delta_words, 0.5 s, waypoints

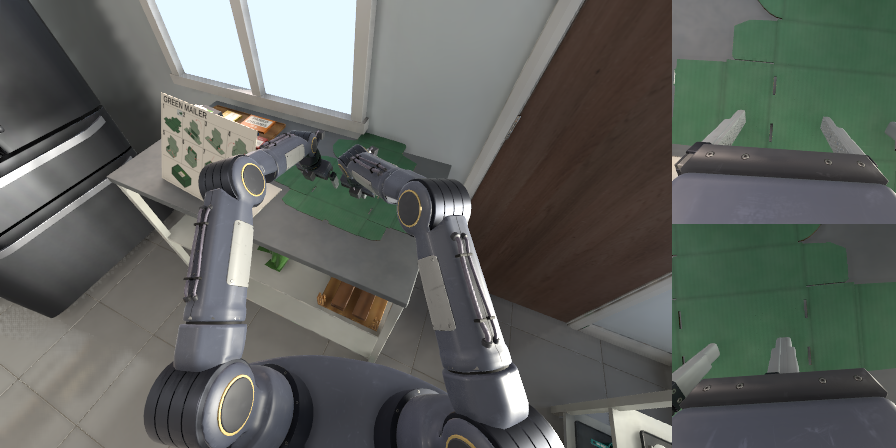R 92 662 641, 19 91 36, 88 0 -47, 0. L -53 662 718, 19 91 36, 88 0 -47, 110. Base. Head 8 52. Camera 705, 0 79 61, 100 0 0

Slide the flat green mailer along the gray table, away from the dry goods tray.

R left 1 down 33 L down 33 near 1 B500500500 E500500
